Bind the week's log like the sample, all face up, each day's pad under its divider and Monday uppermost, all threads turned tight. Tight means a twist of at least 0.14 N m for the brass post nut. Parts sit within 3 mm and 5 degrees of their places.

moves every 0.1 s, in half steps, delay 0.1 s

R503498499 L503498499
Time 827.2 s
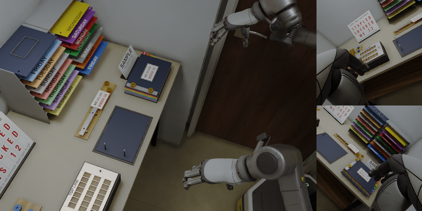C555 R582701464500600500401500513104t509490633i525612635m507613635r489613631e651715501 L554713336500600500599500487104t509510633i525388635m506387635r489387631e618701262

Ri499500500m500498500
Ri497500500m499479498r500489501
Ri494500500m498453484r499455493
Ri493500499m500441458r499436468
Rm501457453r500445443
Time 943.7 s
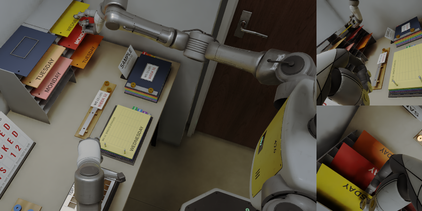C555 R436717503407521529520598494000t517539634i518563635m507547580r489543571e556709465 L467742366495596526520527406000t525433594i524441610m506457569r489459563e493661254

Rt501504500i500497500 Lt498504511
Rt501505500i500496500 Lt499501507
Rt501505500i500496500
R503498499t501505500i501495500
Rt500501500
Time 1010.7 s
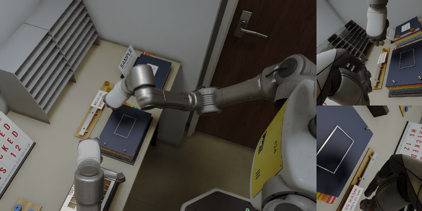C555 R476748433483574565430538439000t517538634i517562635m507547580r489543571e570748431 L467742366495596526520527406000t525433594i524442610m506457569r489459563e493661254

R440526557452574517500e473474513
R448530552451576519500e478484502
R456532549451576519500e485490500
R468536541451574519500e494496500
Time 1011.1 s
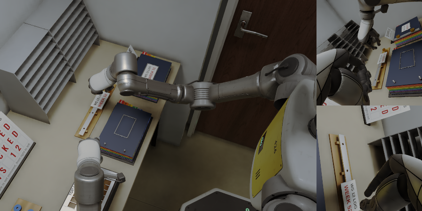C555 R464755443504592538403513478000t517538634i517562635m507547580r489543571e564743433 L467742366495596526520527406000t525433594i524442610m506457569r489459563e493661254

R479534530455568520500e506502502
R491532522463558517500e514508503
R498526514472544515500e516508509
R501516507483528510500e511508505
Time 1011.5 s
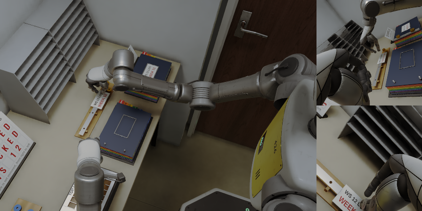C555 R460762448502600504403501525000t517538634i517562635m507547580r489543571e565743434 L467742366495596526520527406000t525432594i524442610m506457569r489459563e493661254

R504508502491512505500 Lt499501508
Lt498504510
Lt499501509
Lt499502507
Rt500499500i500503501m500500501 Lt499501509
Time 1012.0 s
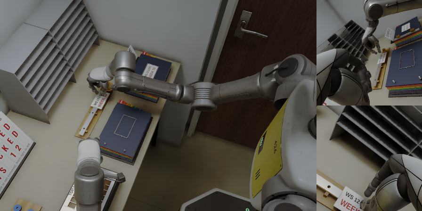C555 R460764448500600500405500530000t517538634i517562635m507547580r489543571e566744434 L467742366495596526520527406000t525432594i524442610m506457569r489459563e493661254

Rt498489502i499515503m499501511 Lt499502507
Rt495472502i502532503m498513536 Lt498504511
Rt493459500i506539501m498543551
Rt494462497i506533497m499556543
Ri507521496m502551520 Lt499500507
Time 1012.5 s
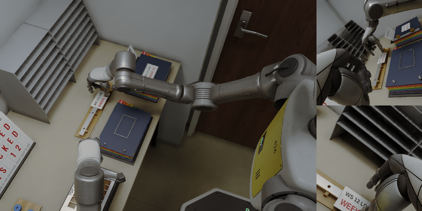C555 R460764448500600500405500530045t512514637i519591639m505559615r489543571e566744434 L467742366495596526520527406000t525433594i524442610m506457569r489459563e493661254

Rm502529503 Lt499500509
Rm502513499 Lt499501507
Lt499502508
R502506501t501505500i500494500m500494500
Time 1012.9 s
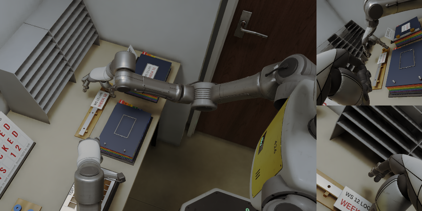C555 R460764448500600500405500530104t509491633i525612635m507611635r489543571e566744434 L467742366495596526520527406000t525432594i524442610m506457569r489459563e493661254

R504520502500502500500t501508501i500490501m500490501
R504534502t502511500i500488500m500487500
R504538502500502500500t502510500i500489500m500489500
R504534502t502510500i500490500m500489500
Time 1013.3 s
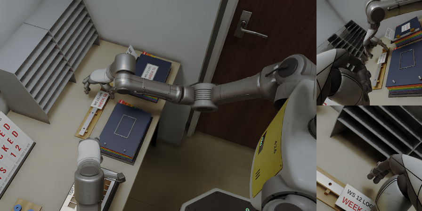C555 R460769448500600500405500531084t510500634i525601635m507601635r489543571e567746433 L467742366495596526520527406000t525432594i524442610m506457569r489459563e493661254

R504526500t502510500i500494500m500495500
R503520499t501505500i500494500m500495500
R503516499t501504500m500496500
R502510501t500504500i500497500
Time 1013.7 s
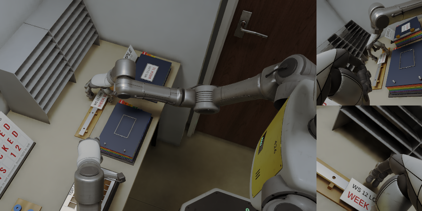C555 R460775448500600500405500532066t512510634i525592635m507592635r489543571e569747432 L467742366495596526520527406000t525432594i524442610m506457569r489459563e493661254

Rt501514499i500493500m500492499r500500497
Rt500502500i500499500m500499500r500500499
Rt500498500i500501500m500501500r500500501
Rr500500502
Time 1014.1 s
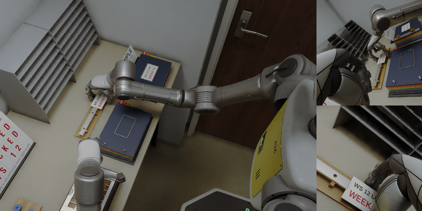C555 R460776448500600500405500532051t513519634i525586635m507586635r489543570e569747432 L467742366495596526520527406000t525432594i524442610m506457569r489459563e493661254

Rt500501500i500499500m500499500
Rt501505500i500495500m500495500
Lt499503509
Rt501504500i500495500m500495500 Lt499501508
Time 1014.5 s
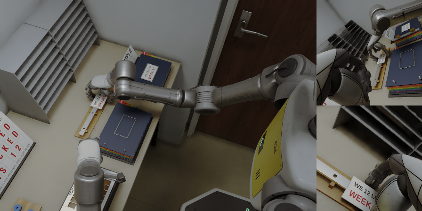C555 R460776448500600500405500532053t513517634i525586635m507586635r489543572e569747432 L467742366495596526520527406000t525432594i524442610m506457569r489459563e493661254

Rt501503500i500495500m500495500 Lt499501510
Rt500503500i500498500m500498500r500500499 Lt499502510
Rt500504500r500500497 Lt498505511
Rt500505500i500499500m500499500
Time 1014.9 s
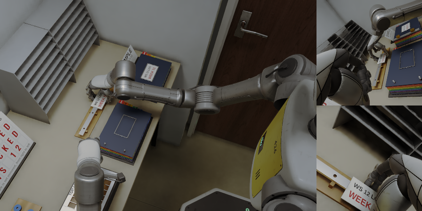C555 R460776448500600500405500532048t513518634i526582635m507583636r489543571e569747432 L467742366495596526520527406000t525431594i524442610m506457569r489459563e493661254

Rr500500497 Lt499502509
Ri500498500m500497500r500500497 Lt499503510
Rt500504499i500497500m500497499r500501497 Lt499501509
hold
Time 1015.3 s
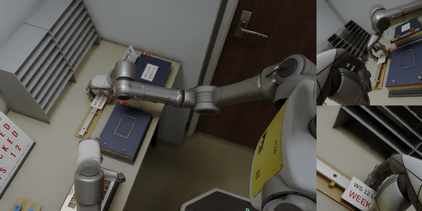C555 R460776448500600500405500532047t513519634i526583635m507583636r489544568e569747432 L467742366495596526520527406000t525432594i524442610m506457569r489459563e493661254

R503492499 Lt499503510
R504480500 Lt499501507
R502466501 Lt499501506
R502454501 Lt499502507
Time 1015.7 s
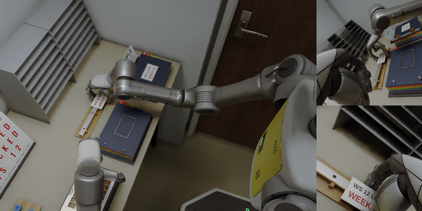C555 R460774448500600500405500532047t513519634i526582636m507582635r489544566e569747432 L467742366495596526520527406000t525432594i524441610m506457569r489459563e493661254

R508444492 Lt499502509
R516444483 Lt499502508
R532462464e508504501 Lt498504510
R548484442501500498500e527516507
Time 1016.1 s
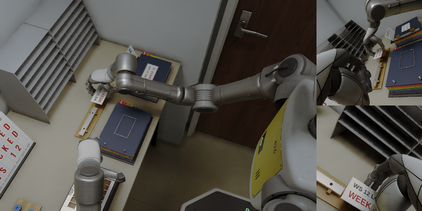C555 R462763446499600500405499532047t513519634i526582636m507582635r489544566e568746433 L467742366495596526520527406000t525432594i524442610m506457569r489459563e493661254

R559500431e536526496 Lt499501507
R560504428e539528490
R561506426e538522496
R561506426e536522491
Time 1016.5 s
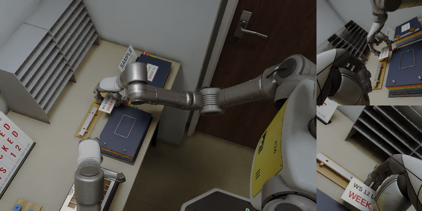C555 R473762431500600501405499532047t513519634i526582636m507582635r489544566e577752432 L467742366495596526520527406000t525432594i524442610m506457569r489459563e493661254

R559506429e533522483
R556506432e528514496
R547506444e522508505
R533504462
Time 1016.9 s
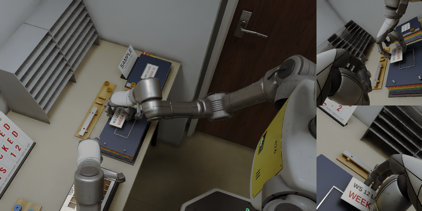C555 R484763418500600501405499532047t513519634i526582636m507582635r489544566e582755430 L467742366495596526520527406000t525432594i524442610m506457569r489459563e493661254

R519502480
hold
hold
R502498501
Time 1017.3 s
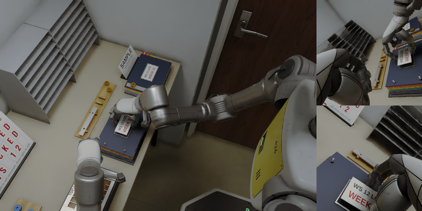C555 R488764412500600501405500532047t513519634i526582636m507582635r489544566e585756429 L467742366495596526520527406000t525432594i524442610m506457569r489459563e493662254

hold
R504502502496500500500
R507508505490502502500 Lt499502508
R507512505 Lt499502507
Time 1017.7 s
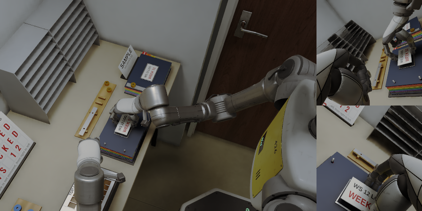C555 R488765413500600498405501532047t513519634i526582636m507582635r489544566e585757429 L467742366495596526520527406000t525432594i524442610m506457569r489459563e493661254

R505512504496502500500 Lt498505511
Lt499501508
Lt499502508
Lt498504511
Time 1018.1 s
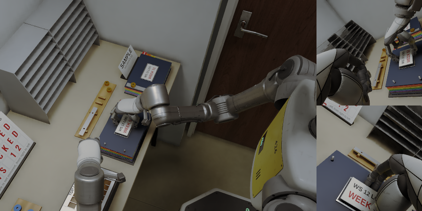C555 R489766413500600495406501533047t513519634i526582636m507582635r489544566e587758429 L467742366495596526520527406000t525432593i524442609m506457569r489459563e493661254

Lt499501507
Rm500499500 Lt499502510
Rt500502500i500499500 Lt499501507
Rt500499500i500501500m500501500 Lt499501510
Lt499503510
Rt500499500i500501500m500501500 Lt498504511
Rt500499500i500501500m500501500 Lt498505511
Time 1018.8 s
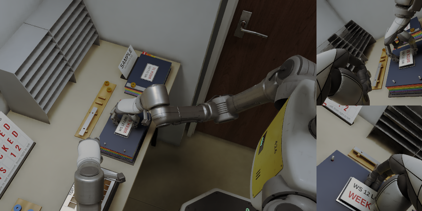C555 R489767413500600495406501533049t513518634i526583636m507583635r489544566e587758429 L467742366495596526520527406000t525432594i524442610m506457569r489459563e493662254

Rt500498500i500503500m500503500 Lt499502508
Rt500497500i500503500m500504500
Ri500503500m500504500 Lt499503509
Rm500503500 Lt499501507
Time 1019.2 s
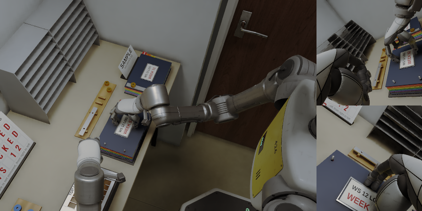C555 R489767413500600495406501533055t513515634i526586636m507587635r489544566e587758429 L467742366495596526520527406000t525432593i524442610m506457569r489459563e493661254

Rm500502500 Lt499501509
Lt499501507
Lt499501510
Lt499502509
Lt498504511
Rm500499500
R497492501503500503500
R490486504504500506500
R477486508508500512500r500499502
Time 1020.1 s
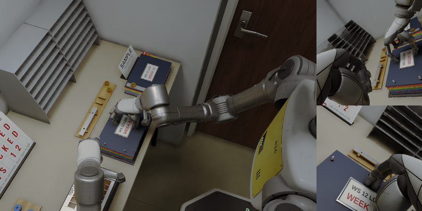C555 R488766413499600496406500533056t513515634i526587636m507588635r489544566e587758429 L467742366495596526520527406000t525433594i524442610m506457569r489459563e493661254

R468494510511500515500r500499504
R470500509511500515500r500499504
R480504507508498512500r500500503
R491508505r500500502
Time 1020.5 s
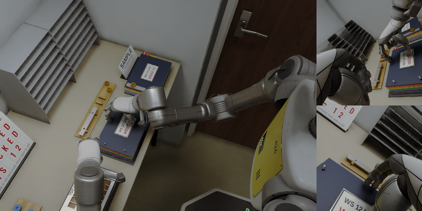C555 R482765415490599503406490532056t513515634i526587636m507587635r489543569e586757430 L467742366495596526520527406000t525432594i524442610m506457569r489459563e493661254

R499510502501500503500
R500512500
R501512498
R500512496
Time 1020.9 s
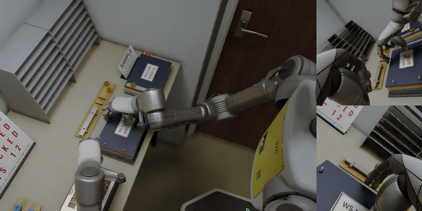C555 R480765415488599505406487532057t513514634i526587636m507587635r489543571e586757430 L467742366494596526520527406000t525432594i524442610m506457569r489459563e492662254

R500510494t500501501
R500504494t500502501
R502498496
R503496499 Lt499501508
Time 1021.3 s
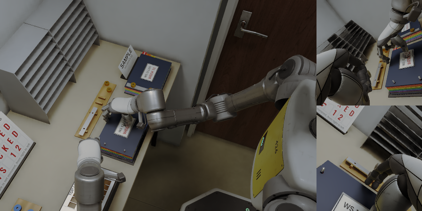C555 R480765415488599505406487531056t513515634i526587636m507587635r489543571e585757430 L467742366495596526520527406000t525432594i524442610m506457569r489459563e492662254

Lt499502508
Rt500499500 Lt498504510
Lt499501507
R502496501t500501500i500499500 Lt499502510
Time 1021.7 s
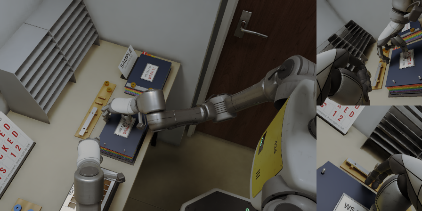C555 R480765414487599505406486532056t513515634i526587636m507587635r489543571e585757429 L467742366495596526520527406000t525432594i524442610m506457569r489459563e493661254

R500482500t501505500i500495500m500496501 Lt499501507
R497464501t501508500i500492500m500492501 Lt499501510
R469462507499500497500t502511500i500490500m500490500
R434472514497500492500t501504500i500494500m500494500 Lt499502507
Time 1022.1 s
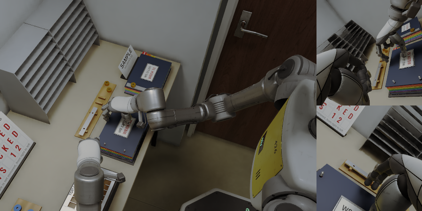C555 R480761414487599505406486532048t513519634i526583636m507584636r489543571e584756429 L467742366495596526520527406000t525432594i524442610m506457569r489459563e493661254

R405484519496498488500t501504500i500494500m500495500e404444506
R391492522495498485500i500498500m500499500e398432506 Lt498503510
R403506520496498488500t500505499i499497499m500497499r500500498e413432516 Lt499500507
R426520517497498492500t500502500i500499500m500497500r500500501e440444519 Lt499500508
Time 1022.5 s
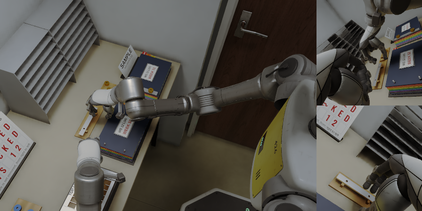C555 R462758418496600502405495531034t514525634i526575636m507576636r489543571e565745430 L467742366495596526520527406000t525433593i524442610m506457569r489459563e493661254

R458530513t500502500i500498500m500498500r500500501e469470511 Lt499501510
R484536507497500501500t500503500i500498500m500499500r500500499 Lt499502508
R499528502t500501500i500501500r500500501 Lt499502508
Rt500499500i500501500r500500501
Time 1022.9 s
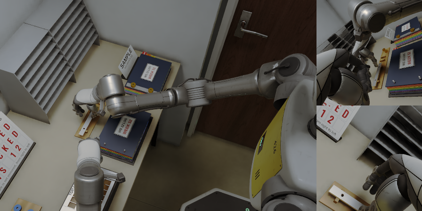C555 R451765420500600500405500531028t515529634i526572635m507574635r489543570e558739432 L467742366495596526520527406000t525432594i524442610m506457569r489459563e493661254

R502500501r500500501 Lt499502510
Rt500499500 Lt499502511
hold
R504510502
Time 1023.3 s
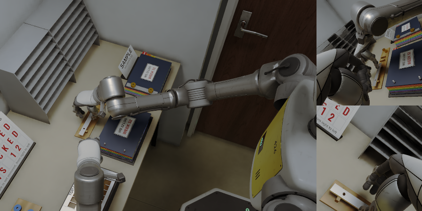C555 R451766420500600500405500530030t515527634i526574635m507574635r489543571e558739432 L467742366495596526520527406000t525432594i524442610m506457569r489459563e493661254

R503522503
R503530503501502498500
R503530503
R504524502 Lt499504509
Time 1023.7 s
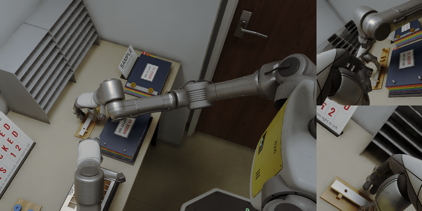C555 R451771421501600500405500531030t515528634i526574635m507574635r489543571e559740431 L467742366495596526520527406000t525431594i524442610m506457569r489459563e493661254

R504520502 Lt499503510
R502514501
R502512501
R502508501 Lt499501506
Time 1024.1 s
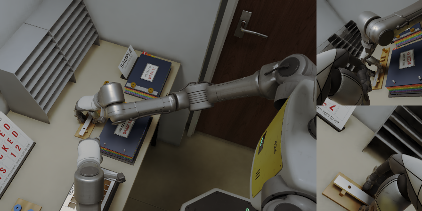C555 R451775421501600500405500531030t515528634i526574635m507574635r489543571e560741431 L467742366495596526520527406000t525431594i524442610m506457569r489459563e493661254

hold
Lt499502507
Lt498505511
Rt500501500i500499500m500499500 Lt499501510
Rt501505500i500495500m500496500 Lt499502507
Rt501508500i500492500m500493500 Lt498505511
Rt501505500i500495500m500490500 Lt499502507
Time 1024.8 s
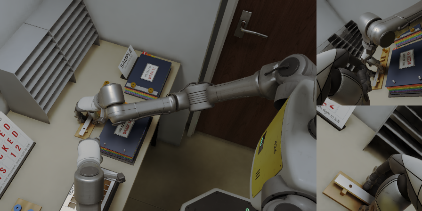C555 R451776421501600500405500531028t515529634i526572635m507573635r489543571e560741431 L467742366495596526520527406000t525431594i524442610m506457569r489459563e493661254

Rt501504500i500495500m500495500 Lt499501507
Rt501504500i500495500m500495500 Lt498504510
Rt500504499i500498499m500499499 Lt499501507
Rt501509497i499497498m500497498r500500497 Lt499502510
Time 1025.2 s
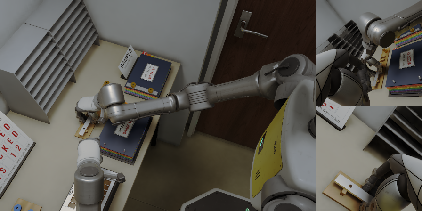C555 R451776421500600500405500531015t516534635i526565636m507565636r489543571e560741431 L467742366495596526520527406000t525432593i524442609m506457569r489459563e493661254

Rt501515495i499495498m499495497 Lt499501507
Rt501514495i499494498r500500497 Lt499501510
Rt501513496i499493498m499494497r500500497
Rt501512497r500500497 Lt499502508
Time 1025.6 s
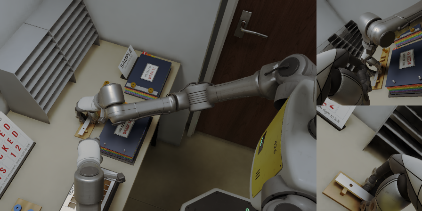C555 R451776421501600500405500531013t516536634i526566635m506566635r489543568e560741431 L467742366495596526520527406000t525432593i524442610m506457569r489459563e493661254

Rt501512497r500500497
Rt501512496m500494498r500501497
R504490502t501513496r500501497 Lt499501509
R504478502t501513496r500501497 Lt499502508
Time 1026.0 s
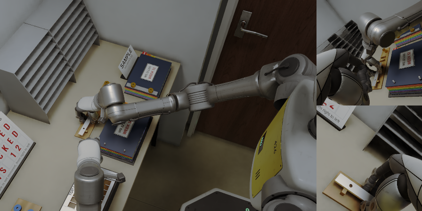C555 R451776421501600500405500531013t516536634i526565635m506565634r489544564e560741431 L467742366495596526520527406000t525432594i524442610m506457569r489459563e493661254

R502464501t500513496r500501497 Lt499502510
R503454499t500513496
R509444495500492500500t500513496r500501498
R515442489500482500500t500513496r500502499
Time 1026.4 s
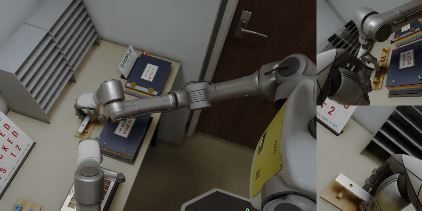C555 R451769421500600500405500531013t516536634i526565635m507565635r489545561e559740432 L467742366495596526520527406000t525432594i524441610m506457569r489459563e493661254

R527458477500464500500t500513496
R539480462500446500500t500513496e520496541
R545494454500434500500t500513496
R548498451498430499500t500513496
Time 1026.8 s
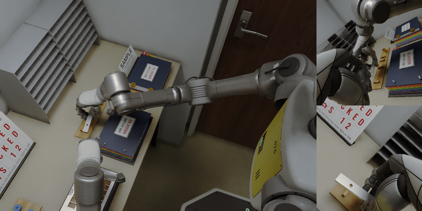C555 R456761416500600501400500507013t516536634i526565635m507565635r489547560e561739437 L467742366495596526520527406000t525431594i524441610m506457569r489459563e493661254

R548498451498428499500t500513496 Lt499504509
R548498451498428499500t500513496
R548498451498430499500t500513496
R549498449498428499500t500513496 Lt499501507
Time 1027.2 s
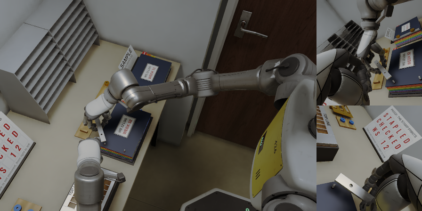C555 R465761405499600501410500457013t516536634i526565635m507565635r489547560e566738446 L467742366495596526520527406000t525432594i524442610m506457569r489459563e493661254

R548498451498428499500t500513496
R548496451499430497500t500513496 Lt499501507
R545500454497434497500t500513496 Lt499502508
R540504460496442498500t499513496 Lt498505510
